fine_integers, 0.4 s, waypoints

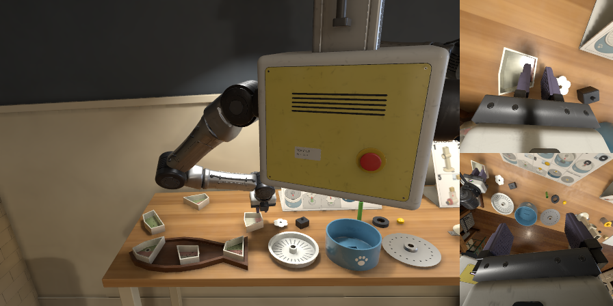R 515 49 488, -1 7 -100, 79 -61 -5, 94. L 321 318 76, 44 27 -86, 52 -85 0, 22. Base. Camera -614 -77 690, 82 46 -35, 47 -88 -6
51544,4942,48800,-27565,-13627,-356,9400,32074,31777,7604,-27891,-7807,-7761,2155,0,0,0

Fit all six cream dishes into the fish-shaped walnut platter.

51528,4931,48786,-27567,-13626,-354,9400,32092,31762,4847,-27884,-7827,-7751,2155,-3,5,2
